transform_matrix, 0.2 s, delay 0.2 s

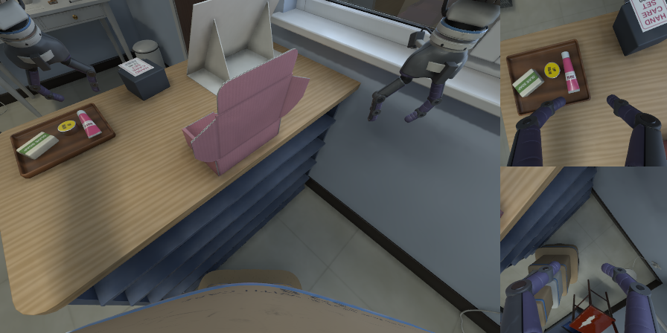R 445 -320 1016, 0 0 -100, -4 -100 0, 64, tips 0 -45 146, 0 36 147. L 540 439 1012, 26 18 -95, 51 -86 -2, 64, tips 0 45 146, 0 -36 147. Base. Head 0 54. Camera 99 0 1311, 58 0 -82, 0 -100 0
right matrix: 0.999 -0.038 0.004 0.445 -0.038 -0.999 -0.005 -0.320 0.004 0.005 -1.000 1.016; gripper: 0.064; thumb: 0.000 -0.045 0.146; index: 0.000 0.036 0.147
left matrix: 0.818 0.515 0.256 0.540 0.484 -0.857 0.177 0.439 0.310 -0.021 -0.950 1.012; gripper: 0.064; thumb: 0.000 0.045 0.146; index: 0.000 -0.036 0.147
base: 0.000 0.000 0.000
head: -0.001 0.951

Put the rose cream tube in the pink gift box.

right gripper: 0.037; thumb: 0.000 -0.028 0.146; index: 0.000 0.023 0.147
left matrix: 0.697 0.660 0.282 0.551 0.610 -0.752 0.250 0.489 0.377 -0.002 -0.926 0.987; gripper: 0.048; thumb: 0.000 0.039 0.145; index: 0.000 -0.028 0.146
